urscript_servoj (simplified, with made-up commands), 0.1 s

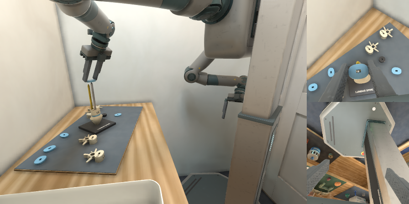R joints 44 -13 147 130 -44 -99 -56, 45 -220 767, -10 52 -85, -99 0 12, 128. L joints 76 86 -88 132 -129 66 66, 523 479 1074, 53 11 -84, 20 -98 -1, 46. Torso joints 845. Base. Camera -235 793 1192, 68 -67 -31, -71 -71 -2
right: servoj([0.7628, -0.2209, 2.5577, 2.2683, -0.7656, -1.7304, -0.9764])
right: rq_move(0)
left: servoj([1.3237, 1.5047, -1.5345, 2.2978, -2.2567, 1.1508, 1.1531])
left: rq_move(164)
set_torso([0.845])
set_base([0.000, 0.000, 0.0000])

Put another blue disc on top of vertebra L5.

left: servoj([1.3108, 1.5038, -1.5416, 2.2959, -2.2738, 1.1390, 1.1625])
left: rq_move(184)
set_base([0.000, 0.000, -0.0005])
